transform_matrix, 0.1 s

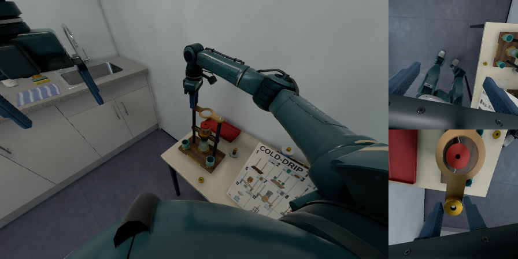R 604 -190 319, 0 0 -100, -79 62 0, 36. L 389 152 514, 0 0 -100, 33 -94 0, 110. Base. Head -18 45. Camera 107 -26 666, 67 -22 -71, -32 -95 0
right matrix: -0.615 -0.788 -0.002 0.604 -0.788 0.615 0.002 -0.190 -0.001 0.003 -1.000 0.319; gripper: 0.036
left matrix: 0.943 0.334 0.003 0.389 0.334 -0.943 -0.003 0.152 0.002 0.004 -1.000 0.514; gripper: 0.110
base: 0.000 0.000 0.000
head: -0.321 0.784

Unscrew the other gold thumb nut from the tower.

right matrix: -0.587 -0.809 -0.002 0.604 -0.809 0.587 0.002 -0.190 -0.001 0.003 -1.000 0.320; gripper: 0.000
head: -0.322 0.783
